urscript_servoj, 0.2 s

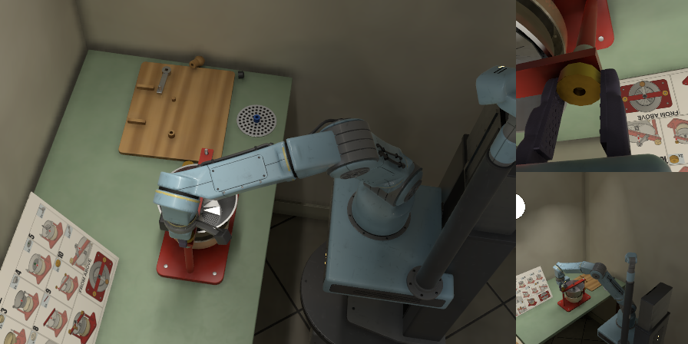R joints -56 31 -36 82 -7 87 -6, 512 289 192, 0 0 -100, 3 100 0, 30. Torso joints 400. Base. Camera 324 932 1473, 4 -55 -84, -99 -14 4
servoj([-0.9722, 0.5353, -0.6340, 1.4395, -0.1197, 1.5099, -0.1021])
rq_move(149)
set_torso([0.400])
set_base([0.000, 0.000, 0.0000])

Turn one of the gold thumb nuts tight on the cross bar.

servoj([-1.0405, 0.5898, -0.7915, 1.4174, -0.0388, 1.5584, 0.2946])
rq_move(255)
set_base([0.000, 0.000, 0.0001])
